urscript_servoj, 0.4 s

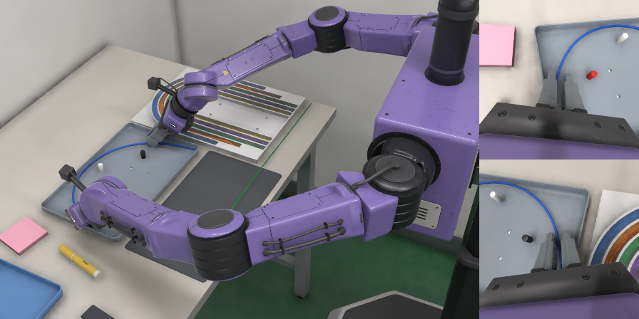R joints 83 10 82 63 44 56 33, 704 22 823, 61 21 -76, 33 -94 0, 14. L joints 92 51 67 75 91 30 -9, 710 308 823, 64 -27 -72, -39 -92 0, 14. Torso joints 672. Base. Camera -55 991 1816, 35 -66 -67, -90 -44 -4
servoj([1.4467, 0.1747, 1.4365, 1.0926, 0.7656, 0.9743, 0.5745]) # right
rq_move(217) # right
servoj([1.6070, 0.8919, 1.1741, 1.3031, 1.5800, 0.5278, -0.1643]) # left
rq_move(218) # left
set_torso([0.672])
set_base([0.000, 0.000, 0.0000])

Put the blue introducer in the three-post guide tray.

servoj([1.4569, 0.1758, 1.4385, 1.0968, 0.7717, 0.9835, 0.5683]) # right
servoj([1.6190, 0.8961, 1.1717, 1.3103, 1.5742, 0.5376, -0.1589]) # left
set_base([0.000, 0.000, 0.0002])
